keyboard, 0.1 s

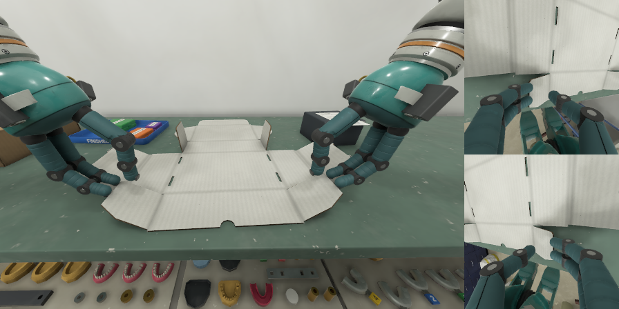R 150 140 195, -39 92 -2, 92 39 6, 23, tips 0 -19 145, 12 21 147, -12 21 147. L -168 141 180, 39 92 4, 92 -39 5, 24, tips 0 19 145, 12 -22 147, -12 -22 148. Base. Head 0 30. Camera 1064, 0 50 87, 100 0 0

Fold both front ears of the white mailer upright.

R> a10 r5 s1 l2 x8 middle 0 -2 0 L> d9 r5 k1 j2 x8 index 0 1 -1 middle 0 1 -1
